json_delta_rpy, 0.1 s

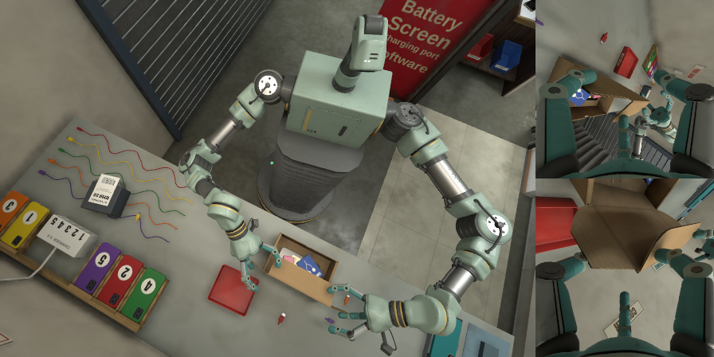R 596 -80 1069, 55 59 -59, 13 64 76, 91, tips 0 -53 147, 47 28 146, -46 27 147. L 639 162 1069, 30 -75 -59, 76 -18 62, 93, tips 0 53 147, 46 -25 147, -49 -30 146. Base. Camera 565 -93 1857, -31 -6 -95, -28 96 3

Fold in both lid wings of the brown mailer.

{"right": {"position": {"x": -3.1, "y": 1.8, "z": -2.5}, "rotation": {"roll": 1.0, "pitch": 2.4, "yaw": -3.1}}, "left": {"position": {"x": -3.6, "y": -0.2, "z": -2.6}, "rotation": {"roll": -0.2, "pitch": 2.7, "yaw": 2.7}, "grip": 0.63}}
